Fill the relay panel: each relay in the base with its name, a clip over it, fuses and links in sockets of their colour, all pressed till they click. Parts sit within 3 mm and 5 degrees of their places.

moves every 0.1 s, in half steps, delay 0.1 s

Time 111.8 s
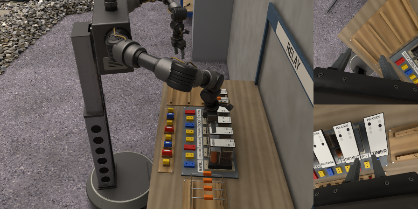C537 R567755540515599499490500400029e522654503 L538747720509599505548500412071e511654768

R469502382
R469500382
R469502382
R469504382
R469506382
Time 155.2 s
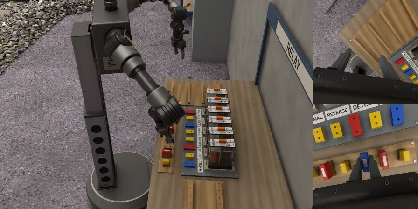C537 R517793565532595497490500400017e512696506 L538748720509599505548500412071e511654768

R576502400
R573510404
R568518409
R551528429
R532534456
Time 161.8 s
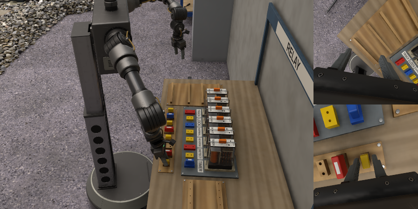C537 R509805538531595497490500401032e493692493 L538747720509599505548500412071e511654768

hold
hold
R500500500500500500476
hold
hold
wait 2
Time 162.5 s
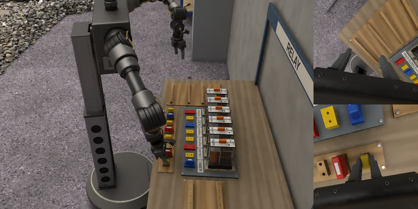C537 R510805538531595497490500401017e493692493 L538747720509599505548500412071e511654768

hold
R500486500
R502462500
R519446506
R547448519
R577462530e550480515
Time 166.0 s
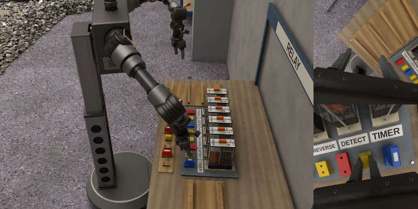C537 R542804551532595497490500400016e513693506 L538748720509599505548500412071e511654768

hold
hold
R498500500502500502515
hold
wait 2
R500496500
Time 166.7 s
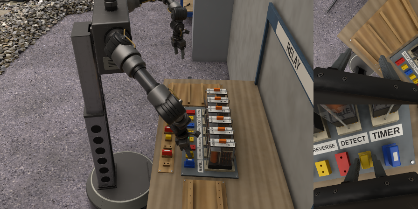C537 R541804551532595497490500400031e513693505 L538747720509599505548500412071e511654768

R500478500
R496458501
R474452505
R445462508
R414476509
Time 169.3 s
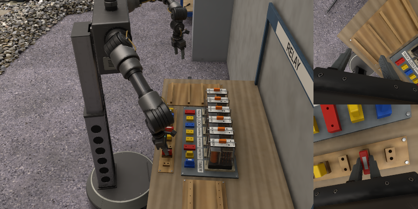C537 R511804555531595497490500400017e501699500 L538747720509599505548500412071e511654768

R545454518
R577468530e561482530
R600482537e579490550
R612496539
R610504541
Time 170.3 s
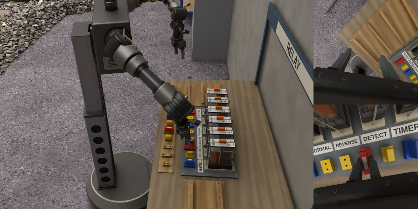C537 R543800567531595497490500400017e520696514 L538747720509599505548500412071e511654768

hold
hold
R498506500
R500514500
R500524500
R500528500
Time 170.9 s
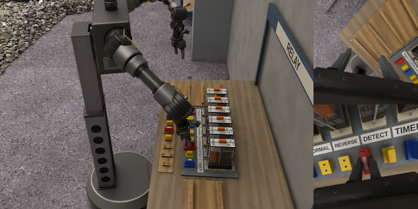C537 R543802567531595497490500400017e520697515 L538747720509599505548500412071e511654768

R498532500
R498536500
R498534500
R498536500
R498526500
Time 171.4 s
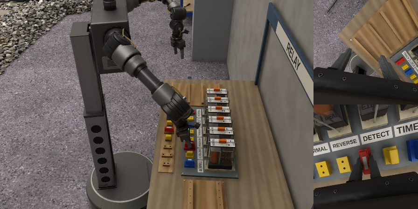C537 R543804567532595497490500401017e520699516 L537747721509599505548500412071e511654768

R498516500
R498508500
R498502500e505496503
hold
hold
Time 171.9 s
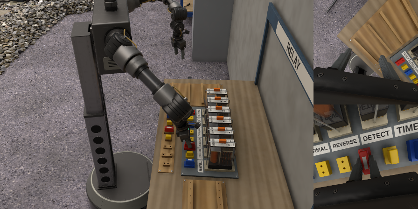C537 R543804567532595497490500401017e520699516 L538748720509599505548500412071e511654768

hold
R500500500500500500500
hold
hold
hold
R500500500500500500515
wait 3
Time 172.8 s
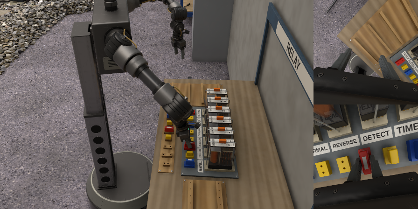C537 R543804567532595497490500401029e520698516 L538747720509599505548500412071e511654768

R500498500
R500480500
R498456500500500502500
R486448509
R469458522
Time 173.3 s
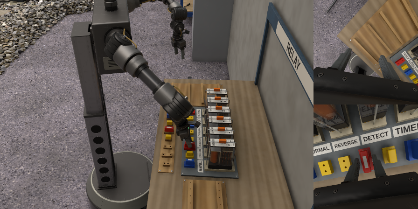C537 R543800567532595497490500401032e520697515 L538747720509599505548500412071e511654768

R442478540
R418490557
R398502570
R398508570e519568588
R415522559
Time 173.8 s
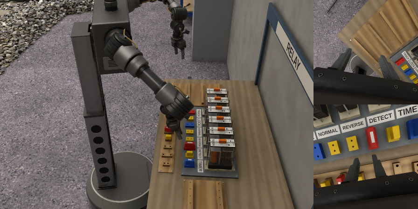C537 R528795577531595497490500401032e523701521 L538747720509599505548500412071e511654768

R441536542
R467548521498500500500
R484552507
R496538499
hold
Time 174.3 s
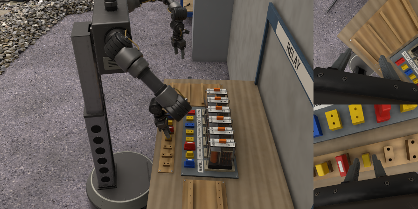C537 R514803586531595496490499401032e522713534 L538747720509599505548500412071e511654768

hold
hold
hold
R500500500502500500476
hold
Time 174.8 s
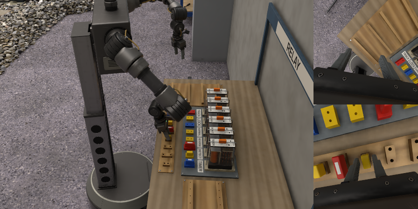C537 R514805586531595496490500400032e522713533 L538748720509599505548500412071e511654768

hold
R500500500
hold
hold
R500492500
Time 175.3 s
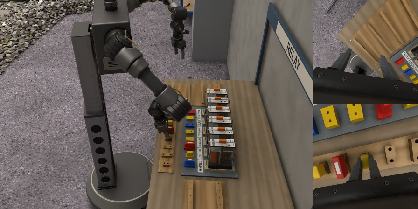C537 R514805586531595497490500400016e522712533 L538747720509599505548500412071e511654768

R500474500
R511460498
R536462496
R567472492
R590486489
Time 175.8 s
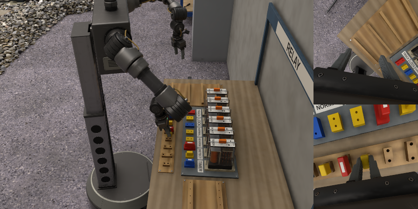C537 R517799586531595498490501400016e522711532 L537747720509599505548500412071e511654768

R603496486
R603500488
R589504489
R561510491
R536514496
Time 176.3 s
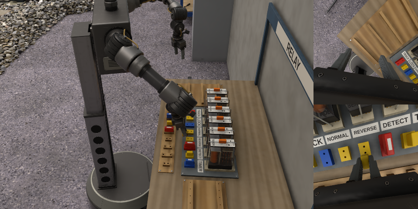C537 R540798584531595497490500400016e527702528 L538747720509599505548500412071e511654768

R515510499
hold
R500500500
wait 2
R500504500
R500512500
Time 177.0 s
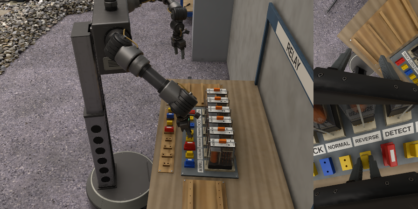C537 R545800583531595497490500400016e527702528 L538747720509599505548500412071e511654768

R498522500
R498528500e498510508
R500532500
R500532500
R500534500
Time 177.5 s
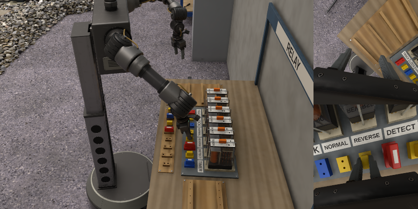C537 R545804583531595497490500400016e527704529 L537747720509599505548500412071e511654768

R498536498500500500500
R498528498
R498518498
R498510498
R498502500
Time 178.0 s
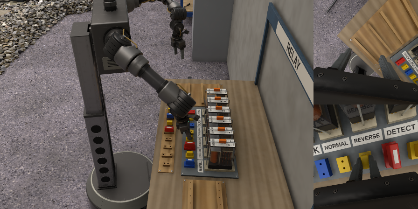C537 R545804583533594497490500400016e526704529 L537748720509599505548500412071e511654768

hold
R500500500
hold
hold
R500500500500500502515
hold
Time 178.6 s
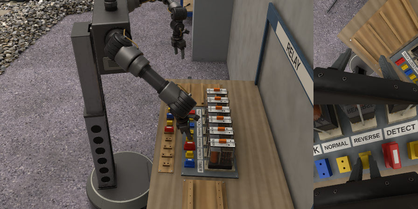C537 R545804583533594497490500400016e526704529 L538747720509599505548500412071e511654768

hold
hold
hold
hold
R498492500
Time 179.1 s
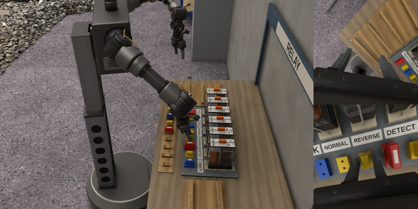C537 R545804583532595497490500400031e527704529 L538747720509599505548500412071e511654768

R498470500
R490452506
R469452522
R439466542
R417482559e516534567
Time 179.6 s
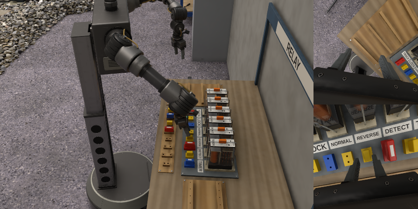C537 R541796586532595497490500400031e528702529 L538747720509599505548500412071e511654768

R407496567e521542599
R403504568e530536632
R415514559e524532630
R439530544e500536590
R464544525e482536537
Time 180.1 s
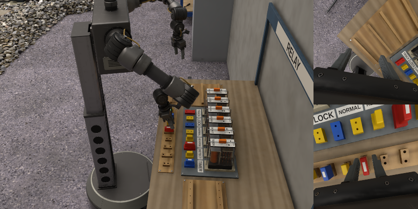C537 R521795599532595498491501400031e532710553 L538747720509599505548500412071e511654768

R482552508e478528499
R494544501
R498528498
hold
hold
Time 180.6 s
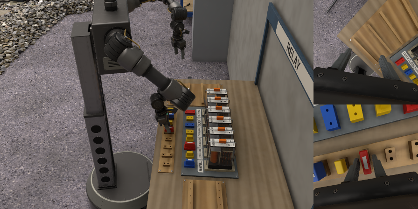C537 R516806602532595497490500401031e529716556 L538747720509599505548500412071e511654768

hold
R500500500500500500476
hold
hold
hold
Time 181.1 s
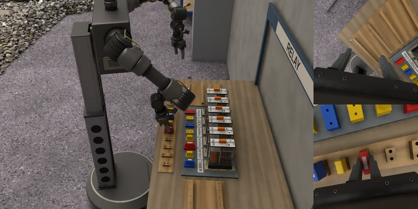C537 R516806602532595497490500400017e529716556 L538747720509599505548500412071e511654768

R500498500
R500480500
R503456503e524480528
R516444520e548456562
R536448543500500500500e560434587
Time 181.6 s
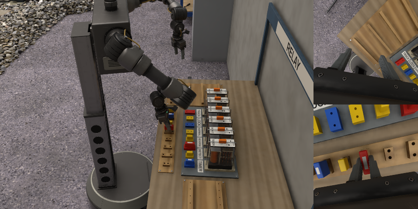C537 R516800603532595498490501400017e530715557 L538747720509599505548500412071e511654768

R557464568e549440585
R571480586e531454571
R574494592
R576498593
R576502593
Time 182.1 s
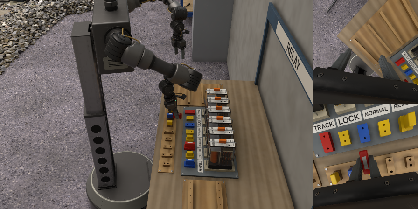C537 R530794621531595497490500400017e540703576 L538748720509599505548500412071e511654768

R576504593
R574508592
R569514585
R553520565
R534526542
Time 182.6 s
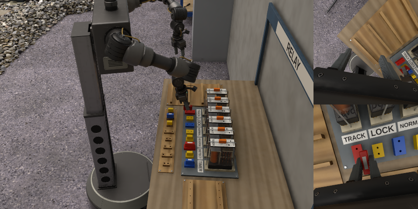C537 R548797643531595497490500400017e539700591 L538748720509599505548500412071e511654768

R515522518
R503512505
hold
hold
hold
R500506500
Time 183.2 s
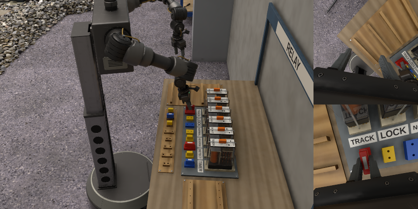C537 R551800647532595497490500400017e537701597 L538747720509599505548500412071e511654768

R500514498
R498524498
R498528500
R500534500
R500538500
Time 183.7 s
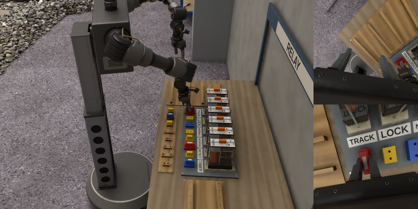C537 R551803647532595497490500400017e535703597 L537747720509599505548500412071e511654768

R500536500
hold
R500526498
R500516498
R500508498
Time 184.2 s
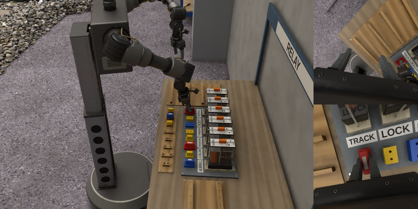C537 R551804647532595497490500401017e535704598 L537747720509599505548500412071e511654768

R500502500
R500500500
hold
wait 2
R500500500500500502515
hold
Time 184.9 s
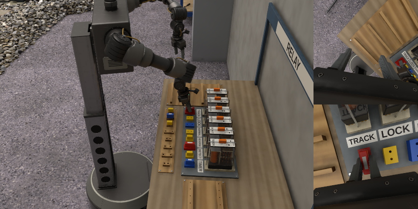C537 R551804647532595497490500400017e535704597 L538747720509599505548500412071e511654768

hold
hold
hold
hold
R498488500
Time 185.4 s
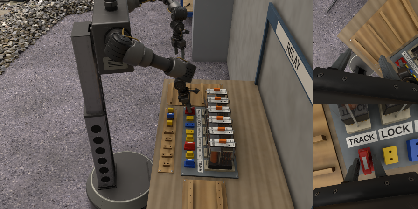C537 R551804647532595497490500401032e535704597 L538747720509599505548500412071e511654768

R500464500e517474496
R492450500
R477454501
R448470505500500500500
R418484510
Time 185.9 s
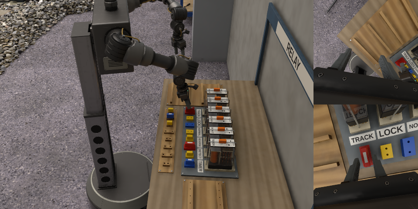C537 R548796647532595497490500400032e538700597 L538747720509599505548500412071e511654768

R393496513
R386504516e472516551
R403516511e472514553
R428534509e469522540
R456548503e469538511
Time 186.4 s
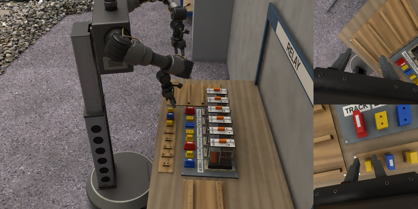C537 R524797650532595497490501400032e533703605 L537747720509599505548500412071e511654768

R481552502e474538496
R497540497e483528492
R500522498
hold
hold
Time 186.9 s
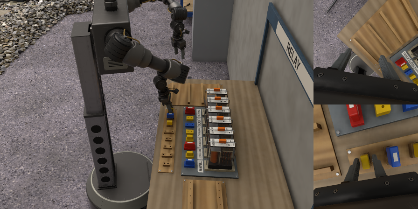C537 R521806650532595497490500400032e527710606 L538747720509599505548500412071e511654768

hold
R500498500500500500476
hold
R500500500
hold
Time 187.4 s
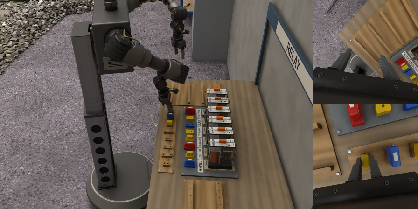C537 R520805650532595497490500400017e527710606 L538747720509599505548500412071e511654768

R500496500
R502476498
R507454495
R529446480e535462481
R555454463e550442468
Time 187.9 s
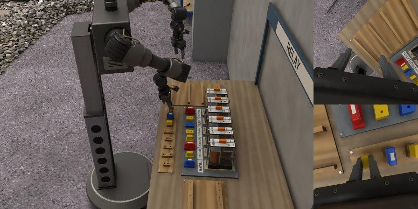C537 R521800649532595497490501400016e529708605 L538748720509599505548500412071e511654768

R580472444e555442445
R594488435e548456423
R597502432e535478407
R592512438
R563524455
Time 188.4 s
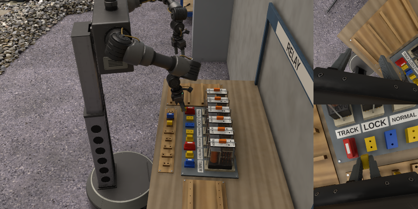C537 R542795636531595497490500400016e540698591 L538747720509599505548500412071e511654768

R539530472
R514522491
R505510497
hold
hold
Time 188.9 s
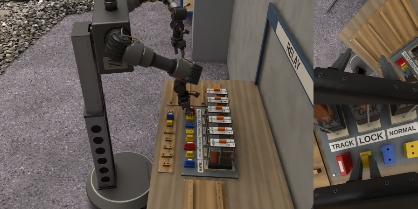C537 R549800631532595497490500400016e541698584 L538748720509599505548500412071e511654768

hold
R498506500
R498514502
R498524502
R498530500
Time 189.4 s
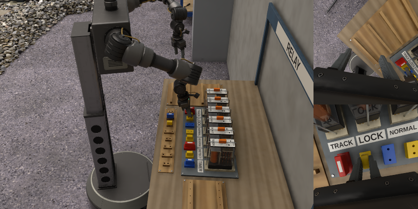C537 R549802631532595497490500400016e541699584 L538747720509599505548500412071e511654768

R500532498
R500532498
R498536500
hold
R498528500
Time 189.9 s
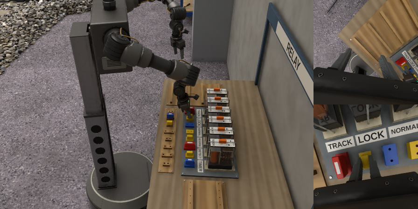C537 R549804631533594497490500400016e539701584 L536747720509599505548500412071e511654768

R498518500
R498510500
R498504500
R498502500
hold
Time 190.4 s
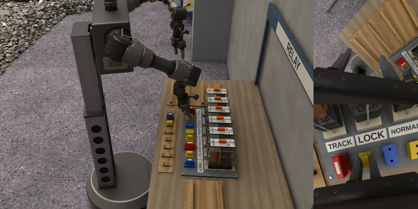C537 R549804631533594497490500400016e540701584 L538748720509599505548500412071e511654768

hold
R500502500501500504515
hold
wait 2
R498496500
R498478500
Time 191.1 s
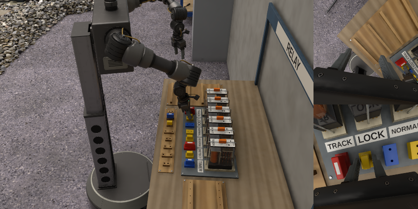C537 R549804631531595497490500400031e540701584 L538747720509599505548500412071e511654768

R494458501
R475452503
R447460507e505488515
R415476512
R397488514
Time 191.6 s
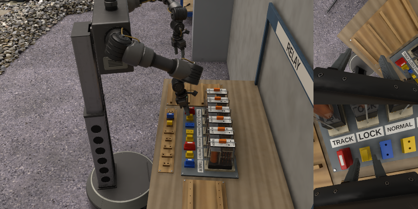C537 R544796631531595498490501401031e541698583 L538748720509599505548500412071e511654768

R393498513e480516563
R401508513e474524562
R432526509e470534541
R458544503
R484550500
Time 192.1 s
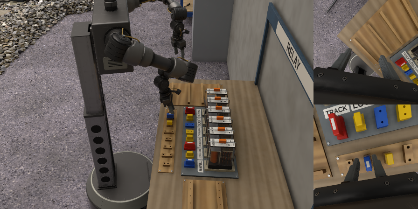C537 R521797634531595498490501400031e536704595 L537747720509599505548500412071e511654768

R494546499
R498530500
R500512500
hold
hold
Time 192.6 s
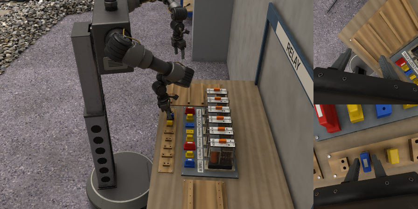C537 R519805634531595497490501401031e532709594 L538747720509599505548500412071e511654768

hold
R500500498500500500476
hold
hold
hold
hold
